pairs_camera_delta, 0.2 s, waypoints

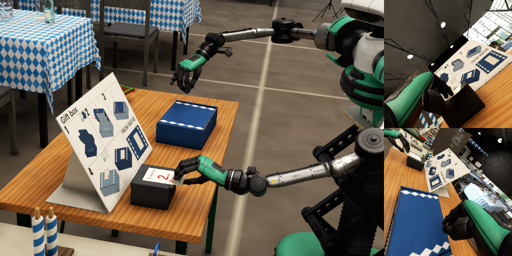R -18 -145 1956, -21 94 29, -73 5 -68, 0, tips 15 41 124, 21 51 126, 4 50 125, -12 51 122, -28 90 109. L -30 142 1484, -85 40 35, 47 87 14, 6, tips 15 -35 125, 21 -55 126, 4 -57 125, -13 -58 122, -28 -59 110. Base. Camera 811, 8 -91 -40

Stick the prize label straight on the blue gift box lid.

R: thumb thumb_x=+0 thumb_y=+3 thumb_z=-1 index index_x=+0 index_y=-2 index_z=-1 middle middle_x=+0 middle_y=-1 middle_z=+0 ring ring_x=+0 ring_y=+0 ring_z=+0 little little_x=+0 little_y=+0 little_z=+0 | L: position x=+0 y=+0 z=+0 grip=-6 thumb thumb_x=+0 thumb_y=-5 thumb_z=+0 index index_x=+0 index_y=+4 index_z=-1 middle middle_x=+0 middle_y=+5 middle_z=+0 ring ring_x=+0 ring_y=+5 ring_z=+0 little little_x=+0 little_y=+6 little_z=+0 | base forward=+0 left=+0 turn_left=+0.0
